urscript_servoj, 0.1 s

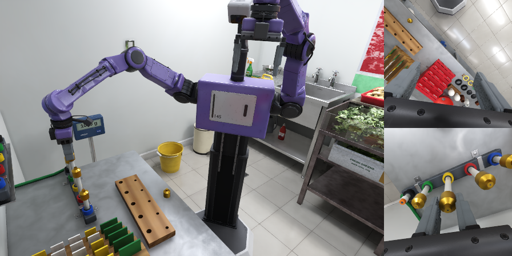R joints 141 37 -10 68 -1 -78 49, 524 -557 207, 0 -1 -100, 76 65 0, 29. L joints 159 -5 30 45 57 -152 90, 460 74 581, 0 0 -100, 0 100 0, 94. Torso joints 812. Base. Camera 1106 77 704, -87 -23 -44, -28 96 4
servoj([2.4640, 0.6397, -0.1718, 1.1839, -0.0193, -1.3538, 0.8476]) # right
rq_move(176) # right
servoj([2.7756, -0.0951, 0.5184, 0.7821, 0.9911, -2.6452, 1.5739]) # left
rq_move(0) # left
set_torso([0.812])
set_base([0.000, 0.000, 0.0000])

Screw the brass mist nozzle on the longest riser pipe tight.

servoj([2.4356, 0.5569, -0.2709, 1.1764, 0.1288, -1.3324, 1.3382]) # right
rq_move(203) # right
set_base([0.000, 0.000, 0.0002])
